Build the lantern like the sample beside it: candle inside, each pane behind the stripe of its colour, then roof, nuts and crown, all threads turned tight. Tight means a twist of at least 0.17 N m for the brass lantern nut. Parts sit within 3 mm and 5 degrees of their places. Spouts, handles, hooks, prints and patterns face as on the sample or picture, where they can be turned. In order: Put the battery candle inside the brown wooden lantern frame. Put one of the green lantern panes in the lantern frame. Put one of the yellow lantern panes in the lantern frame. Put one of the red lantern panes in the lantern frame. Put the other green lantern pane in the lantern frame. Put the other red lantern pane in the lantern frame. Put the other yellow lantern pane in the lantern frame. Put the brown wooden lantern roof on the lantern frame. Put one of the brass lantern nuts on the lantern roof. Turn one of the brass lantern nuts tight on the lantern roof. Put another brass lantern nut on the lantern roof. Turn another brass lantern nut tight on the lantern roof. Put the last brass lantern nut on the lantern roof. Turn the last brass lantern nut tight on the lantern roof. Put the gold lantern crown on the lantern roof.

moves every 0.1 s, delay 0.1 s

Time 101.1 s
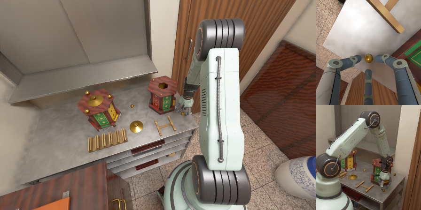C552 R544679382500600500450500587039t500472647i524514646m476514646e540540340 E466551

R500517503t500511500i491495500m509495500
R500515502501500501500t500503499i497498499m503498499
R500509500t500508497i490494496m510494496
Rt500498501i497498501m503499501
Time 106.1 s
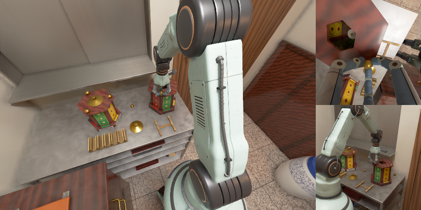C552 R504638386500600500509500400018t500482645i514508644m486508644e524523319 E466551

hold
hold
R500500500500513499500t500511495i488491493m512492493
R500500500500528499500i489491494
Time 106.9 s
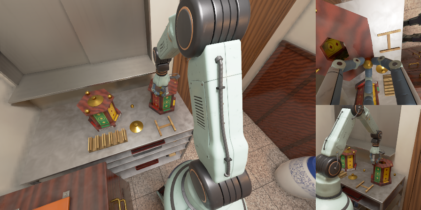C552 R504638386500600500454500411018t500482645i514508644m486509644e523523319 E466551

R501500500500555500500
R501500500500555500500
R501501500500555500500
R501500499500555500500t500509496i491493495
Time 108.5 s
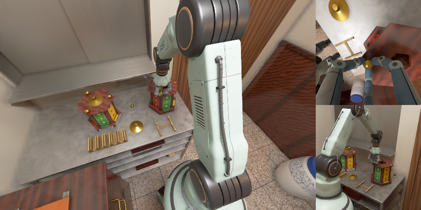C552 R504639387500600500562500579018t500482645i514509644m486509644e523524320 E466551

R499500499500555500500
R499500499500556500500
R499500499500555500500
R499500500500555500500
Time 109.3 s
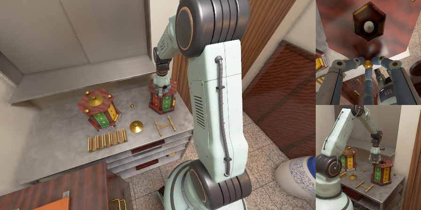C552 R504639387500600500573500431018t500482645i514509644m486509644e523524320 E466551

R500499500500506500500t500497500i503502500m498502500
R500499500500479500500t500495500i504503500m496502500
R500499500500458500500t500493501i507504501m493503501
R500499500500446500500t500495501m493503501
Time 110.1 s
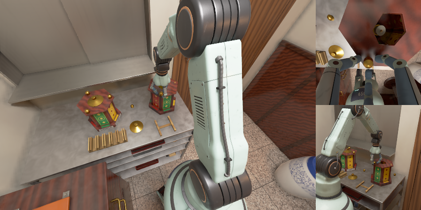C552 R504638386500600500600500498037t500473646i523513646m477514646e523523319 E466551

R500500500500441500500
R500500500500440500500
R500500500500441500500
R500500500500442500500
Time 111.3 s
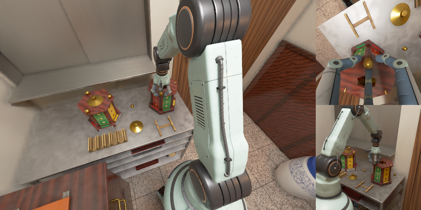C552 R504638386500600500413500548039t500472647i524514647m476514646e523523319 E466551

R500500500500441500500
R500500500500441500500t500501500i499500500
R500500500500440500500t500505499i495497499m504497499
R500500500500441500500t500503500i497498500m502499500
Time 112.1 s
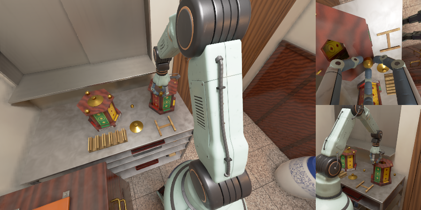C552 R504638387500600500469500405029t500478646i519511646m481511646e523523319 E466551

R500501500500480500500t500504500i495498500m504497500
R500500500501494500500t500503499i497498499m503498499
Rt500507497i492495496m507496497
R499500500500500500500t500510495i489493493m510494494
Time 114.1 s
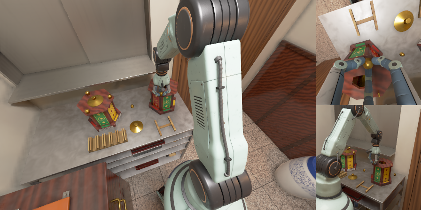C552 R504639387500600500415500553018t500483646i515509646m485509646e523524319 E466551

R500499499501559500500
R500499499501559500500
R501499499500559500500
R501499499500560501500
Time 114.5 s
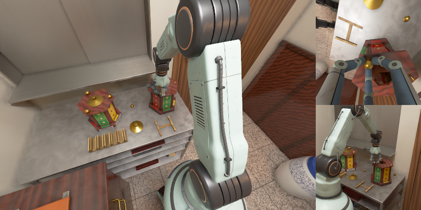C552 R504639386500600501487499599018t500483646i514509646m485509646e523523319 E466551

R500499499500559500500
R500499499500559500500
R500499499500559500500
R500499499500559500500
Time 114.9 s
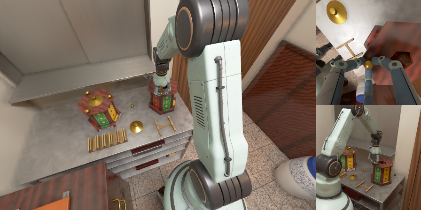C552 R504639387500600500569500572018t500483646i515509646m485510646e523524319 E466551

R500499499500559500500
R500499498500559500500
R500499498500560500500
R500499499500560500500
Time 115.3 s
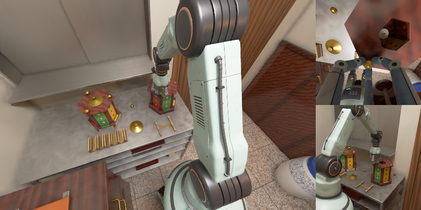C552 R504639387500600500600500493018t500483646i515509646m486509646e523524319 E466551

R500499499500558500500t500509496i489493494m509492495
R500499499500548500500t500503499i496498499m503497499
R499498499500533500500t500499500i501501500m499501500
R499498499500507500500t500497500i502502500m497502500
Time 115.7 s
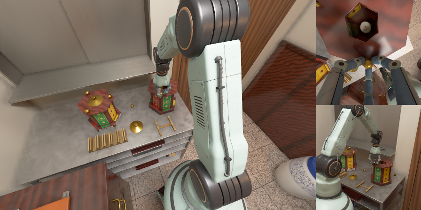C552 R504639387500600500563500422019t500482646i516509646m486510646e523524320 E466551

R500498499500480500500t500496499i504503499m495502499
R500499500500459500500t500491500i507504500m492504501
R500500500500446500500t500493500m493503501
R500500500500442500500
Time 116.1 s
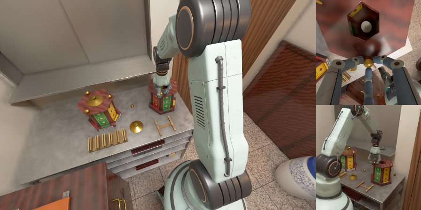C552 R504638386500600500570500429027t500478646i519511646m482511645e523523319 E466551

R500500500500441500500
R500500500500440500500
R500500500500440500500
R500500500500440500500
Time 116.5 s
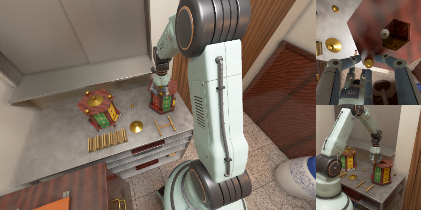C552 R504638386500600500598500518039t500472646i524514647m476514646e523523319 E466551

R500500500500441500500
R500500500500441500500
R500500500500441500500
R500500500499441500500
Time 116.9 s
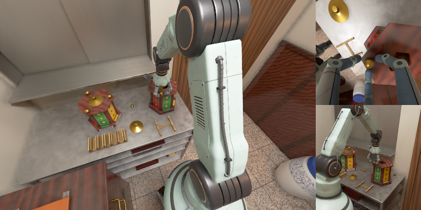C552 R504638386500600501547499588039t500472646i524514647m476514646e523523319 E466551

R500500500499442500500
R500500501500441500500
R500500500500441500500
R500500500500441500500
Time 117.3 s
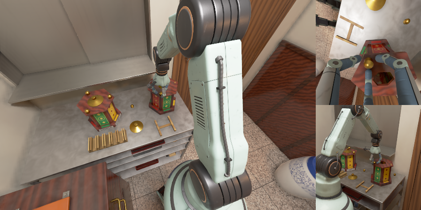C552 R504638386500600500462500592039t500472646i524514647m476514646e523523319 E466551

R500500500500441500500
R500500500500441500500
R500500500500442500500
R500500500500441500500
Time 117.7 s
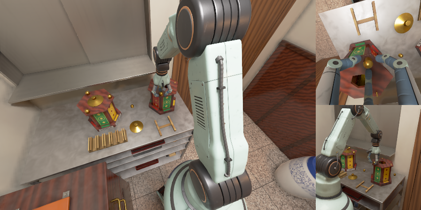C552 R504638386500600500404500528039t500472646i524514647m476514646e523523319 E466551

R500500500500440500500i499500500m500499500
R500500500500441500500t500504499i494497498m505497498
R500500500500442500500t500503500i497498500m502498500
R500500500500441500500t500503499i496498499m504498499
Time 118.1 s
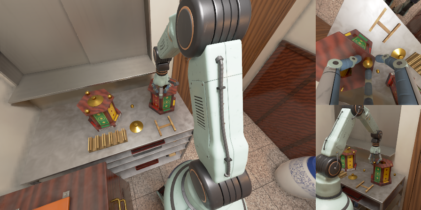C552 R504638386500600500418500443037t500473646i523513646m477513646e523523319 E466551

R500500500500443500500t500502501i498499501m502499501
R500501500500452500500t500504501i497498501m503499501
R500502500501465500500i497498501m503499501
R500501500501481500500t500505500i496497500m504498500
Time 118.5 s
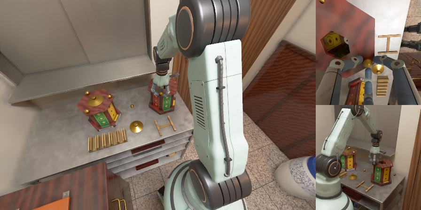C552 R504638386500600500485500401029t500477647i519511647m481511646e523523319 E466551

Rt500501500i499499500m501499500
R500500500500499500500t500505498i494496497m506496497
Rt500509496i489494494m510494495
Rt500506497i493496496m506497497
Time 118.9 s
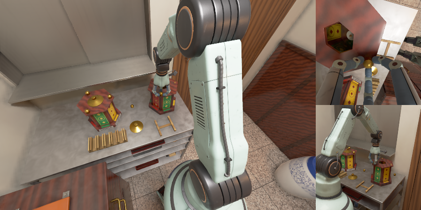C552 R504638386500600501502501400023t500480647i517510647m483510646e523523319 E466551

R500499500500503500500t500507497i491495496m507496497
R500499499500514500500t500508497i490494495m508495496
R500499499500527500500
R500499500500542500500i490495495
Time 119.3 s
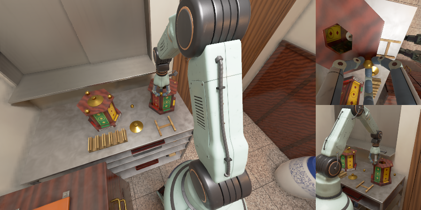C552 R504639386500600501493501400019t500481646i516508646m486509645e523523319 E466551

R500499500500554500500t500508496
R500499500500557500500t500509496i489495495m509494495
R500500499500558500500t500510496i487494494m511493494
R500499499500560500500t500511495i486493493m512492493
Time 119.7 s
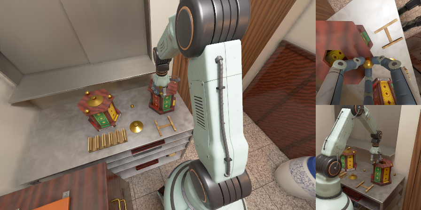C552 R504639386500600501436501423019t500481646i515508646m486509645e523523319 E466551

R500499499500560500500i486493492m513491492
R500499499500559500500
R501499499500559501500
R501499499500559501500
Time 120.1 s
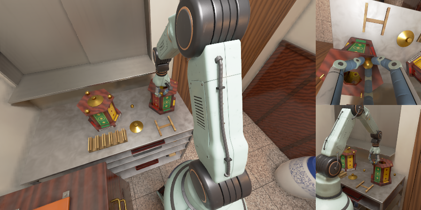C552 R504639386501600501401500511018t500482646i514508646m485508645e523523319 E466551

R501499499500559500500
R500499499500560500500
R500499499500560500500
R500499499500560500500
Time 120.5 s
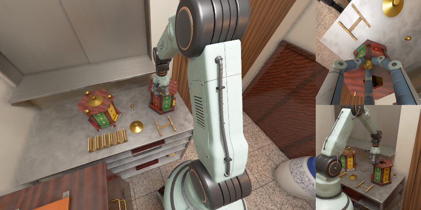C552 R504639386500600501446500584018t500482646i514509646m485509646e523523319 E466551

R500499499500559500500
R500499499500559501500
R500499499500558501500
R500499498500559500500
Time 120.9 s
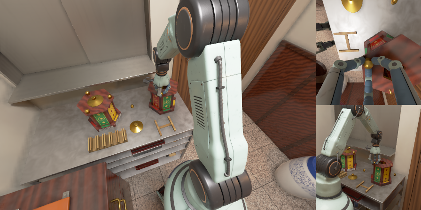C552 R504639387500600500521500598018t500483646i515509646m485509645e523524319 E466551

R500499498500560500500
R500499499500559500500
R500499499500558500500
R500499499500558500500
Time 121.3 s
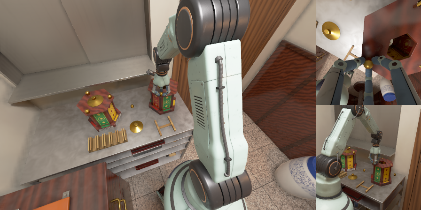C552 R504639386500600500589500545018t500483646i515509646m486509645e523524319 E466551

R500499499500559500500
R500499499500559500500
R499499499500557500500t500508496i488495494m510492494
R499499499500548500500t500503499i496498498m503497498
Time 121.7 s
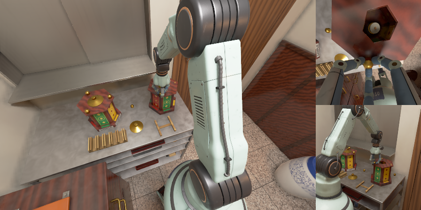C552 R504639387500600500587500450018t500482646i515508646m486509645e523524319 E466551

R500499499500533500500t500499500i501501500m499501500
R500498499500507500500t500497500i502502500m497502500
R500498499500481500500t500496500i504503500m496502500
R500498500500461500500t500492500i507505500m492504501
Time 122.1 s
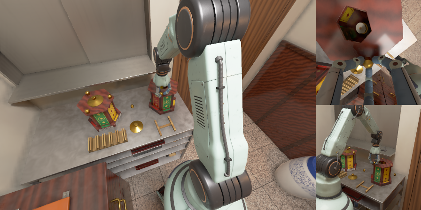C552 R504639386500600500555500416023t500480646i518509646m485510645e523523319 E466551

R500499500500450500500m493503501
R500500500500445500500t500496500
R500501500500445500500
R500500500500444500500m499500500
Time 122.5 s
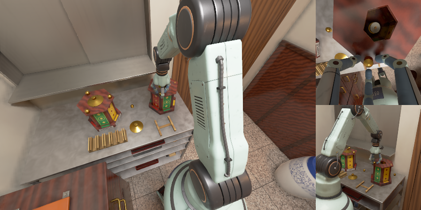C552 R504638386500600500596500470038t500472646i524514646m477514646e523523319 E466551

R500500500500445500500m499500500
R500500500500445500500
R500500500500444500500
R500500500500444500500
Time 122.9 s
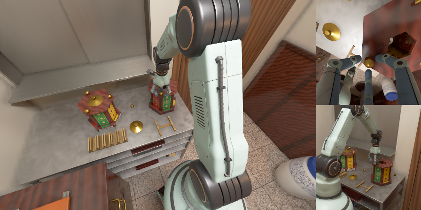C552 R504638386500600500586500551040t500472646i524514646m476514646e523523319 E466551

R500500500500444500500
R500500500500445500500
R500500500500445500500
R500500500500444500500
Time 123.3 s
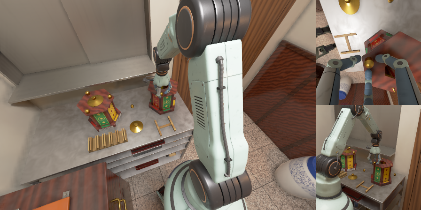C552 R504638386500600501519499598040t500472646i524514646m476514646e523523319 E466551

R500500500500445500500
R500500500500445500500t500503499i496497499m505497499
R500500500500444500500t500503500i497498500m503498500
R500500500500444499500t500503499i496498499m504498499
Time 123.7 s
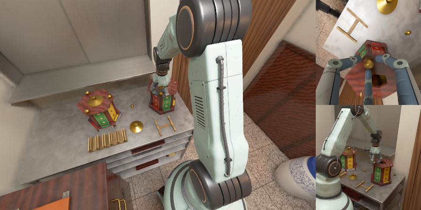C552 R504638386500600501440499580038t500473646i524514646m477513646e524523319 E466551

R500500500500446499500t500502501i498499501m502498501
R500501500500454500500t500508501i493496501m503498501
R500502501500466500500t500503501i497499501m503498501
R500501500500481500500t500505500i496498500m505498500
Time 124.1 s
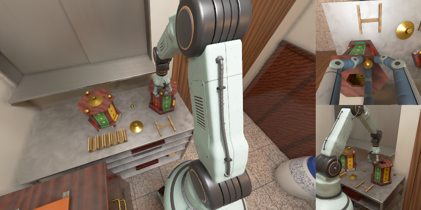C552 R504638386500600501402500522031t500476646i521512646m480511646e523523319 E466551

R499500500500495500500t500503499i496498498m504498498
R500500500500512500500t500508497i491495496m509495496
R500500500500526500500i491495496m510495495
R500500500500539500500t500508496i491495495m510494494
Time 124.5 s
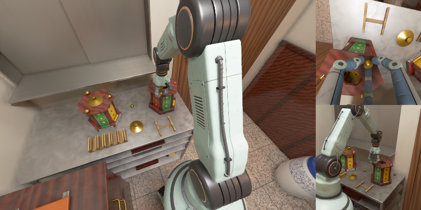C552 R504639386500600501400500506020t500481647i515509646m484510646e523523319 E466551

R500500500500548500500t500508496i490495495m510492494
R500500500500552500500t500509496i488495495m511491494
R500500500500553500500t500510496i487495494m512490493
R500500500500553500500t500511495i485494493m514489492
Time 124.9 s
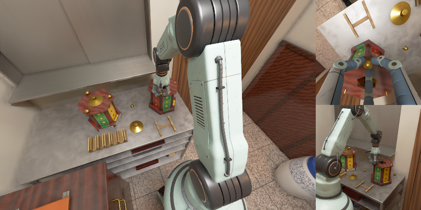C552 R504639386500600500426500567019t500483646i515507645m485510646e523523319 E466551

R500500499500553500500i485494492
R501500499500553500500m514488492
R501500499500552500500
R501500499500544500500
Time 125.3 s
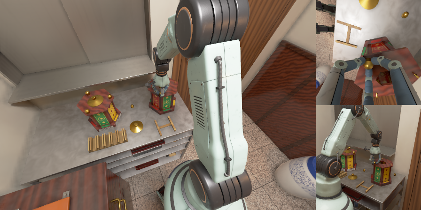C552 R504639386500600500496500600018t500483646i514508645m485510646e523524319 E466551

R501500499500532500500
R501500499500518500500
R501500499500506500500
Ri484495492m513487492
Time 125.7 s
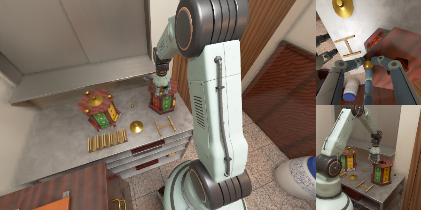C552 R504639387500600500544500590018t500483646i515508646m485510646e523524320 E466551

hold
R501500499500501500500t500513493i481493489m516486489
R501500498500509500500t500521488i473488481m526481480
R501500498500517500500t500522487i471487480m527480479
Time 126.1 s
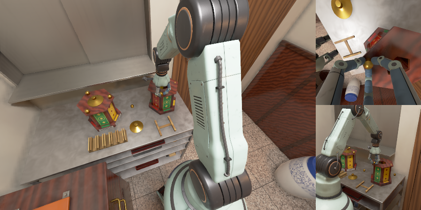C552 R504639387500600500546500589018t500483646i514508645m485510646e523524320 E466551

R501500499500522500500
R501500498500525500500i471487480m527480479
R501500498500525500500
R501500498500525500500
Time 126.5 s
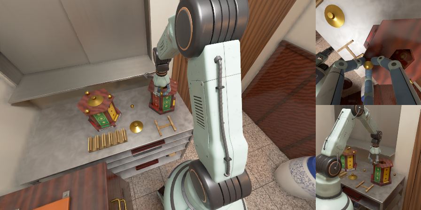C552 R504639387500600501571499570017t500484645i514508645m485510646e523524319 E466551

R501500498500526500500
R501500498500525500500
R501500498500525500500i470489480m526479479
R500500498500525500500
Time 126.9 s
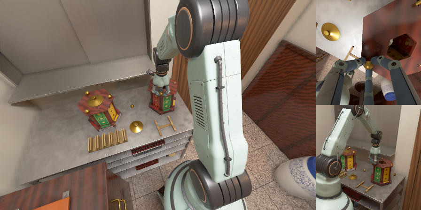C552 R504639387500600501590500543017t500484645i514507645m486510646e523524319 E466551

R500500498500525500500
R500500498500526500500i469490479m525478479
R500500498500526500500
R500500498500525500500
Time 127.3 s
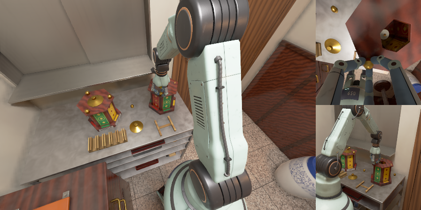C552 R504639387500600501600500507017t500484645i515506645m487511645e523524319 E466551

R500500500500498500500i467493479m523476479
hold
hold
hold
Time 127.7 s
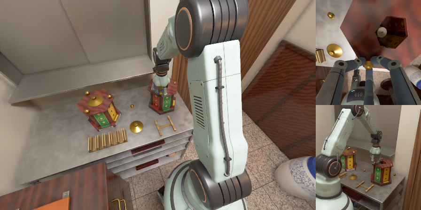C552 R504639387500600501600500494016t500484645i515506645m486510645e523524320 E466551

hold
R500500499500504500500i468494479m523476479
R500500499499508500500
hold
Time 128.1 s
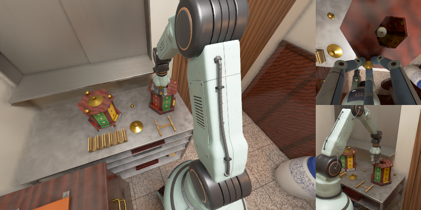C552 R504639387500600501600500490016t500484645i515506645m486510645e523524320 E466551

hold
Rt501521488i467495479m523475479
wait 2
R500498498500499501500t501521488i467496479m522474479
R499497498500497501500
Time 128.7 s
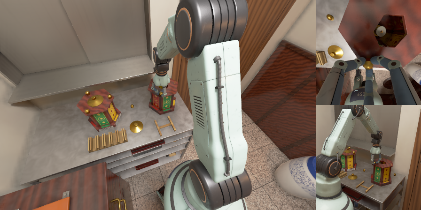C552 R504639387500600500599500488016t500484645i515506645m486510646e523524320 E466551

R499496497500496500500
R499495495500497500500
R498495494500498500500t501521488i466496479m523474478
R498495493
